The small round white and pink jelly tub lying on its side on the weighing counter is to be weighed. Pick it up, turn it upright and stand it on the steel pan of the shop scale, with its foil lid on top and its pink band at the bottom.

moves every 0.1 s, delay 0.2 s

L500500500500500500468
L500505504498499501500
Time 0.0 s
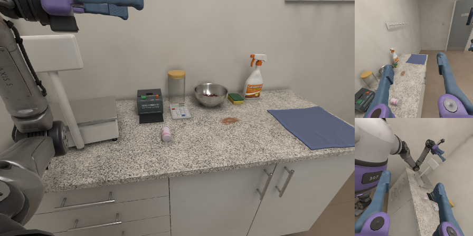C532 R569530277402507518514459590100e618590218 L481500343590507543544484411100e415572338

L501513509494497504500
L502523516490494506500
L502531523487493508500
L502535527486492509500
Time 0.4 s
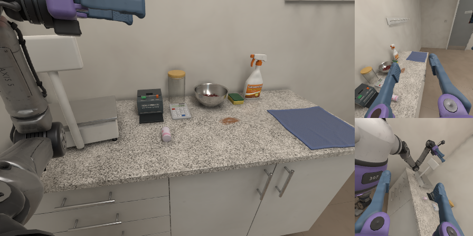C532 R569530277402507518514459590100e618590218 L481504346588513545547480414068e414573338

L502535528486492509500
L503535528485492509500
L503535528485492510500e492497497
L502534528486491510500e495495499
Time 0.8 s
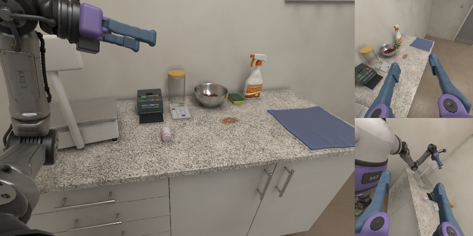C532 R569530277402507518514459590100e618590218 L482519358579534550560470426068e411575335

L502533529486491509500
L502534529486492509500
L502534528486492509500
L502533528486492509500
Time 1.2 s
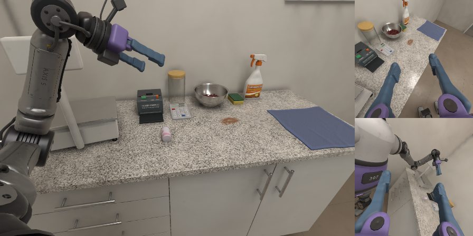C532 R569530277402507518514459590100e618590218 L483536372565559548574464444068e408572334

L502533528486492509500e499485505
L502533527486491509500e504487507
L502533527486491509500
L503534526486492509500e516494511
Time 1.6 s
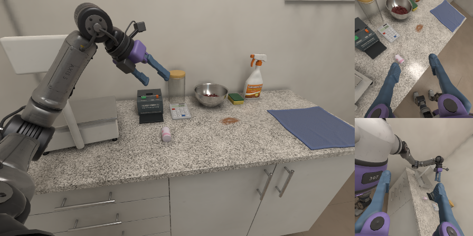C532 R569530277402507518514459590100e618590218 L484551385549577541586465462068e409567336

L503535525486492509500e515493510
L501535524486492509500e519496510
L502536523486492509500e520494510
L502537522486492509500e523496510
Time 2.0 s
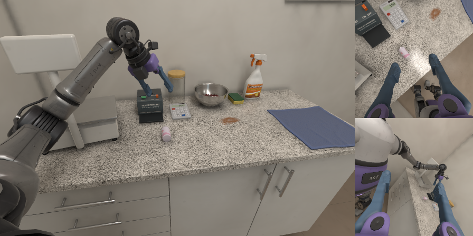C532 R569530277402507518514459590100e618590218 L485565395535589529593470478068e414565340

L502537521486492509500e529500510
L503539518486492509500e527496509
L503540515487492509500e526494508
L501537512487492509500
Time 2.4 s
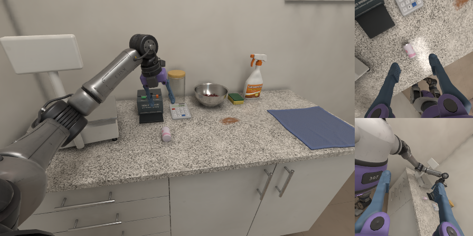C532 R569530277402507518514459590100e618590218 L486581404520597511598481495068e425564345

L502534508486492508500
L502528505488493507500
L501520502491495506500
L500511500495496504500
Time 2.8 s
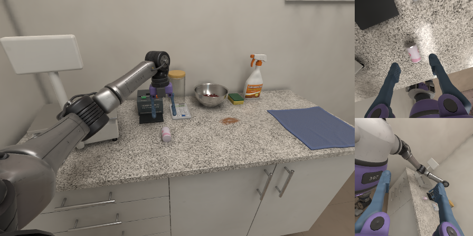C532 R569530277402507518514459590100e618590218 L486599409505599489599496511068e442561348

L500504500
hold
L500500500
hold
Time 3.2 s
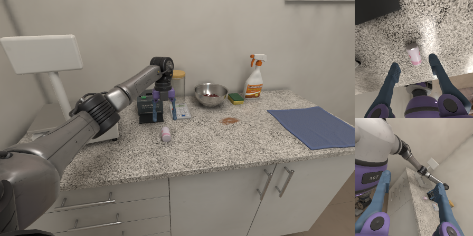C532 R569530277402507518514459590100e618590218 L486602409502599484599500515068e447561349

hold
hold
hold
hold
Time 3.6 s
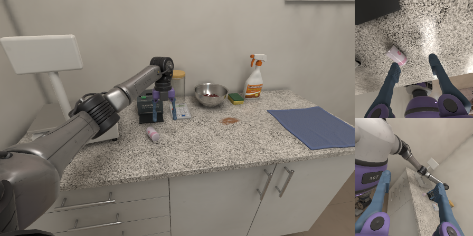C532 R569530277402507518514459590100e618590218 L486602409502599485599500515068e446561349

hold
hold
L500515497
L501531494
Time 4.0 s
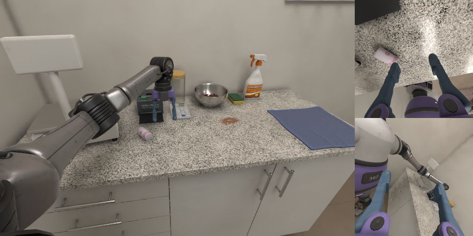C532 R569530277402507518514459590100e618590218 L486602409502599485599500515068e446561349

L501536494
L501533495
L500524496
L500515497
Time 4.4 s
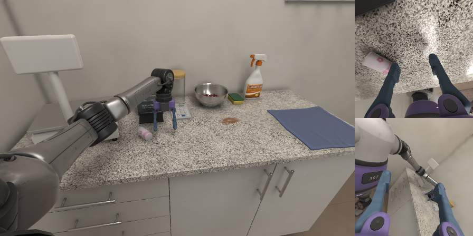C532 R569530277402507518514459590100e618590218 L487614407502599484599500515068e444566347

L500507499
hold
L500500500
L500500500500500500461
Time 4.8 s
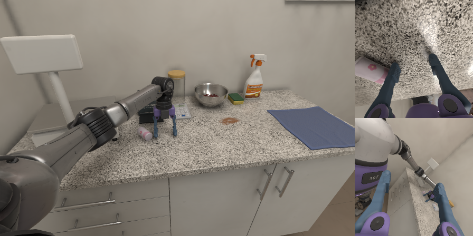C532 R569530277402507518514459590100e618590218 L487620406502599485599500515068e443570346

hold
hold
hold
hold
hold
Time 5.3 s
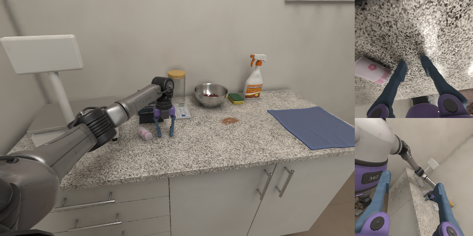C532 R569530277402507518514459590100e618590218 L487620406502599484599500515029e443570346

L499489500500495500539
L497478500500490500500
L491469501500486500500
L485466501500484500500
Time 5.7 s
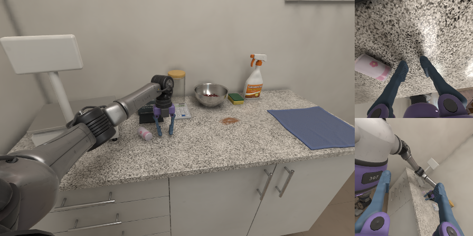C532 R569530277402507518514460590100e618590218 L486617406503599485598500520029e443569346

L476471502500483500500
L468478504499482500500
L463487504499482500500
L462494504500483500500
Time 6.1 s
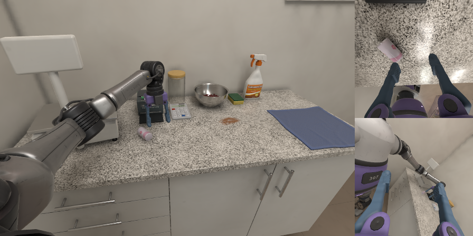C532 R569530277402507518514459590100e618590218 L478604407507599486590500543068e436565347

L468499503500486500500
L478501502500491500500
L489502501500495500500
hold
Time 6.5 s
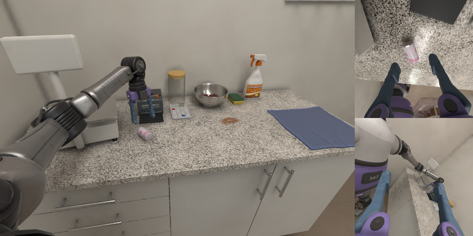C532 R569530277402507518514459590100e618590218 L463601408510599488578500563068e425564345

hold
L500500500
L500502500
L501516498
L502530496500499500500e498515496
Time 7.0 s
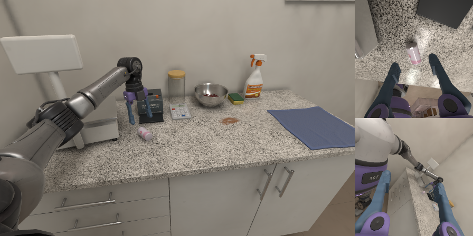C532 R569530277402507518514459590100e618590218 L462602409511599488576499565068e423564344

L503536496
L503534496
L503525496
L502515498
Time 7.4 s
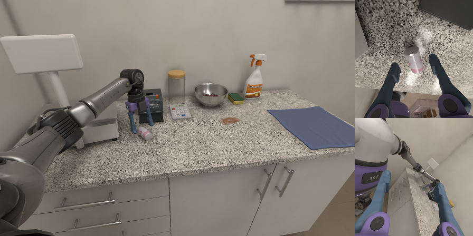C532 R569530277402507518514459590100e618590218 L463614407511599488575500566068e422569342

L501507499
hold
L500500500
L500500500500500500461
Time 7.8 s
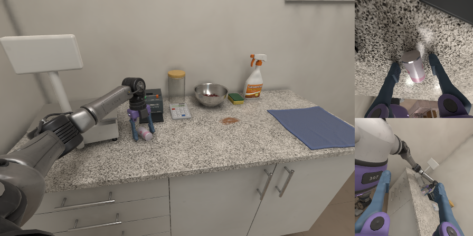C532 R569530277402507518514459590100e618590218 L463620406511599489575499566068e422572341

L500500500
hold
hold
hold
hold
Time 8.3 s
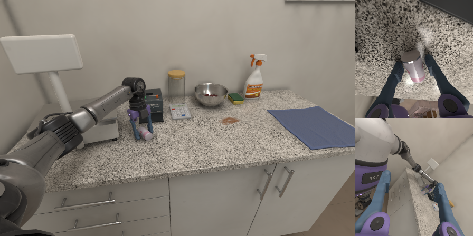C532 R569530277402507518514459590100e618590218 L463620406511599489575499566039e422572341

hold
hold
hold
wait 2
L499491501500500503500
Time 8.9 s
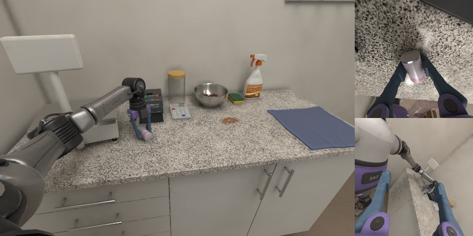C532 R569530277402507518514459590100e618590218 L463620406511599489575499566031e422572341

L499482502501500506500
L498475503504500510500
L496471504505500514500
L494472505505500516500
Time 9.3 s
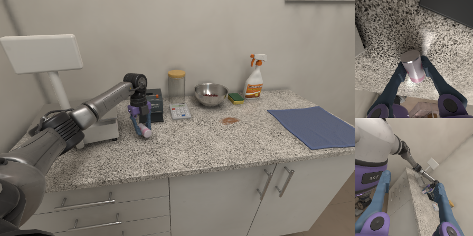C532 R569530277402507518514459590100e618590218 L463613407502600491575504566031e423569342

L495477505505499515500
L497486503503499509500
hold
hold
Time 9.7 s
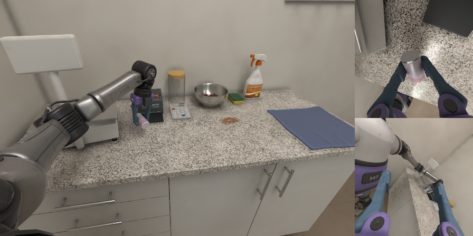C532 R569530277402507518514459590100e618590218 L461604409483599498573514567031e426565345

hold
hold
hold
hold
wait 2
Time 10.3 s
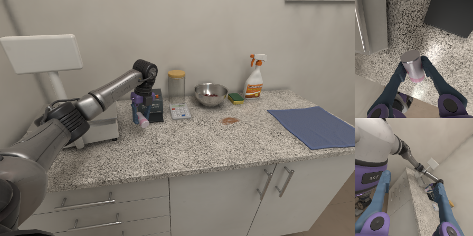C532 R569530277402507518514459590100e618590218 L460604409482598498572515567031e427565345

hold
L496490503502499507500
L492479507504498514500
L490473509505498516500e510480507
L487473509506497517500e507477506
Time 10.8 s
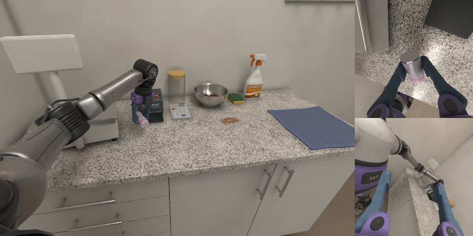C532 R569530277402507518514459590100e618590218 L460602409478598498571517568031e428564345

L483474509506496518500e507477505
L482476510506495517500e507476504
L480477510506495517500e506476503
L478478510507494516500e505480502
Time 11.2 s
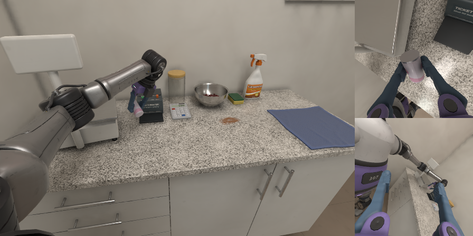C532 R569530277402507518514459590100e618590218 L454590413454589505562529573031e431554348

L476481510507494516500e506486502
L475484510508494516500e505491502
L474487510508493515500e504492501
Re500499499 L473489509509493515500e504491501
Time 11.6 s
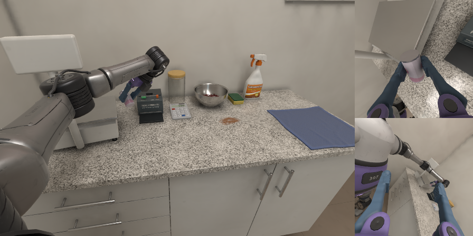C532 R569530277402507518514459590100e618590218 L444581418433574508547535581031e434546349

Re501500499 L473492508510493515500e503491500
L472495508510493514500e503493499
L472498508511494513500e502496500
L471501507512494513500e502502501
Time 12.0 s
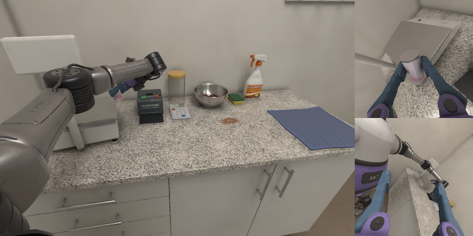C532 R569530277402507518514459590100e618590218 L431576422415552508528531591031e436542350

L472505506512494513500
L475509506512495512500
L479513505513496512500
L484515504513496511500
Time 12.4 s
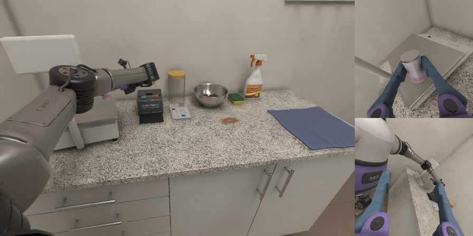C532 R569530277402507518514459590100e618590218 L418577425406533507514518597030e438545350

L489515502511497509500
L494514501508499506500
L497513500504499503500
L500512500
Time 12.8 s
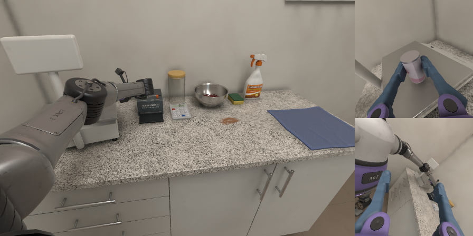C532 R569530277402507518514459590100e618590217 L412583427402519506507503600030e442551350

L501509500
L501506501
L500506500
hold
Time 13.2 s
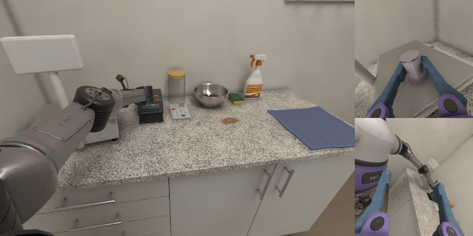C532 R569530277402507518514459590100e618590218 L411588427401515506506500600031e445556350

L500505501
hold
hold
hold
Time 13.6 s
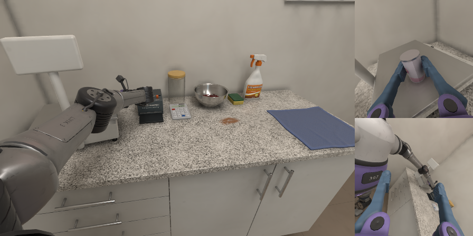C532 R569530277402507518514459590100e618590218 L411588427401515506506499600031e446557350

hold
hold
hold
hold
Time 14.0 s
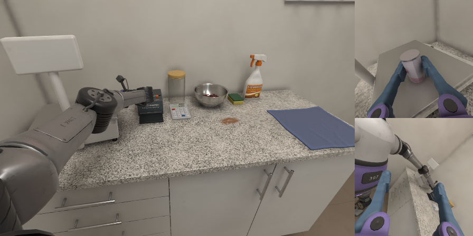C532 R569530277402507518514459590100e618590218 L411588427401515506506499600031e446557350

L500501501500500500500
hold
hold
hold
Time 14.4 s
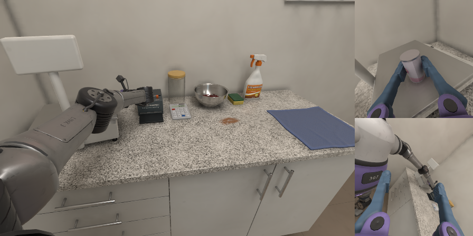C532 R569530277402507518514459590100e618590218 L411588427401515506506499600031e446557350

L500500500500500500500
hold
hold
hold
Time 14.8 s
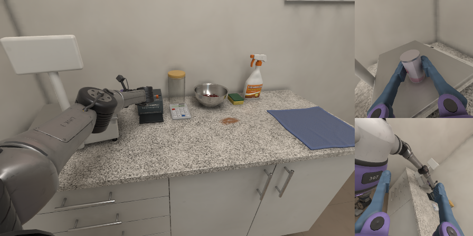C532 R569530277402507518514459590100e618590218 L411588427401514506506499600030e446557350

hold
L500500500
hold
hold
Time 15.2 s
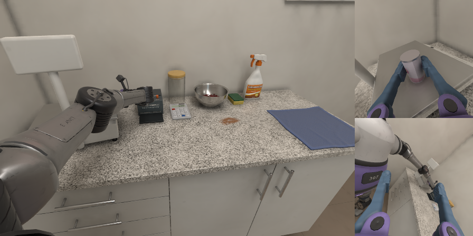C532 R569530277402507518514459590100e618590218 L411588427401514506506499600030e446556350

hold
L500500500500500500531
hold
hold
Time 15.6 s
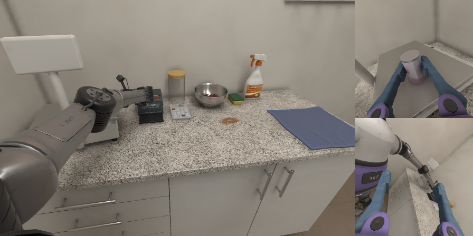C532 R569530277402507518514459590100e618590218 L411588427401514506506499600030e446556350

hold
hold
hold
L503499500
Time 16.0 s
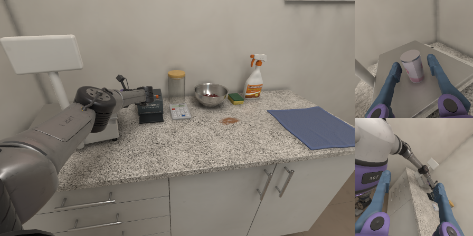C532 R569530277402507518514459590100e618590218 L411588427401514506506499600062e446556350

L512495499499500499500
L522488498
L529480497500500500500
L532474498
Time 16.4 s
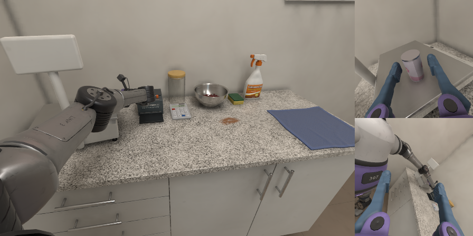C532 R569530277402507518514459590100e618590218 L414587427401515506506500600062e446555350

L531471498
L527472498
L522476499
L515482499
